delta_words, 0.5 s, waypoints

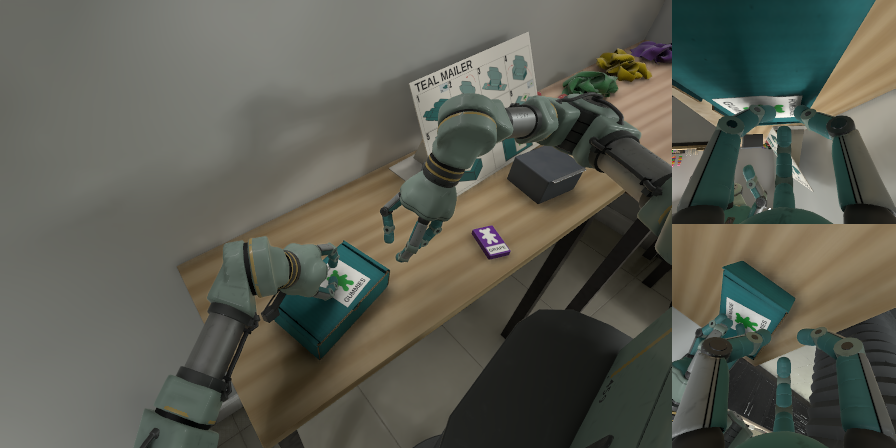R 99 539 435, -33 93 -16, 74 15 -66, 36, tips 0 -26 147, 22 13 146, -22 13 146. L -39 595 424, 39 76 52, -92 26 30, 21, tips 0 22 150, 18 -9 149, -12 -7 146. Base. Camera 675, -3 74 67, 100 4 0

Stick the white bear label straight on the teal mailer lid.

R right 32 up 18 away 54 tipnear 6 tipright 6 open 1t500500500i500500500m499500500 L up 24 tipnear 1 close 8t500493497i494502498m500500501 B500500499
